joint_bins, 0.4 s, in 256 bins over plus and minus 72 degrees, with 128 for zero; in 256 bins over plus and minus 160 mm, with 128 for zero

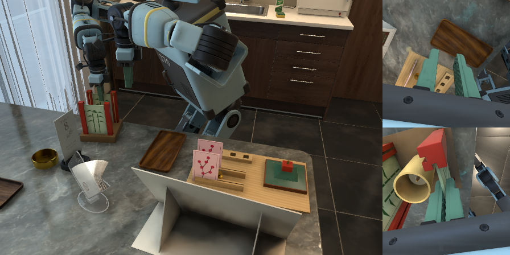R joints 131 28 -115 120 94 -68 121, 395 -100 153, -1 0 -100, -54 -84 0, 2. L joints 152 55 -102 124 117 -94 40, 378 233 356, 0 0 -100, -47 -88 0, 22. Torso joints 421. Base. Camera 687 1150 783, -44 -72 -53, -87 50 3

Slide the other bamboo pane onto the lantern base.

128 128 128 128 128 128 128 51 128 128 128 128 128 128 128 51 128 128 128 128
